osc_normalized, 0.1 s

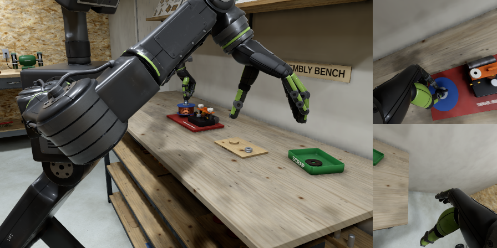R 500 -247 293, 0 0 -100, 100 0 0, 96, tips 15 -12 123, 21 106 124, 4 106 125, -13 107 122, -28 104 102. L 217 795 125, -9 -34 -94, -67 -68 31, 1, tips 16 -35 123, 16 -57 125, 6 -44 68, -10 -41 61, -21 -41 55. Base. Camera 428 -825 435, -13 95 -27, 99 13 -1

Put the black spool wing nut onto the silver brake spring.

[0.000, 0.000, 0.000, 0.000, 0.000, 0.000, -1.00, 0.000, 0.000, 0.000, 0.000, 0.000, 0.000, 0.000, 0.000, 0.000, 0.000, 0.000, 0.000, 0.000, 0.000, 0.000, -0.001, 0.001, 0.009, 0.013, -0.001, 0.001, 0.36, 0.001, 0.026, 0.001, 0.000, -0.031, 0.001, 0.000, 0.000, 0.000, 0.000, 0.000, 0.007, 0.000, 0.000, 0.006, 0.000, 0.000, 0.000]
